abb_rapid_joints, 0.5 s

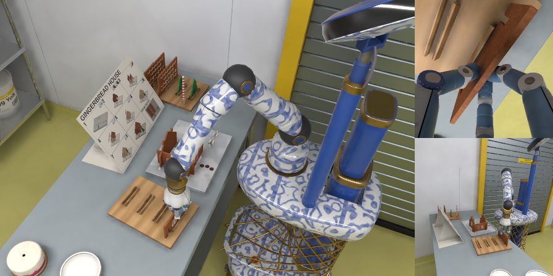R joints -32 36 22 108 -20 40 -107, 356 338 84, 1 0 -100, -99 13 -1, 4, tips 0 -13 147, 7 6 145, -6 6 146. Torso joints 496. Base. Camera 5 1003 1313, 23 -62 -74, -93 -38 3
MoveAbsJ [-31.8,35.6,21.7,107.9,-20.2,39.8,-107.3], vmax, fine, tool0;
g_MoveTo 4.0;
Set_thumb [0.0,-12.8,146.6];
Set_index [6.6,5.6,145.2];
Set_middle [-6.5,5.6,145.7];
Set_torso [496.2];
Set_base [0.0,0.0,0.0];

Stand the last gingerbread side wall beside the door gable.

MoveAbsJ [-31.1,26.9,16.8,110.4,-11.0,43.7,-92.5], vmax, fine, tool0;
g_MoveTo 0.0;
Set_thumb [0.0,-3.5,141.9];
Set_index [-1.2,-0.7,140.2];
Set_middle [2.1,-1.4,140.0];
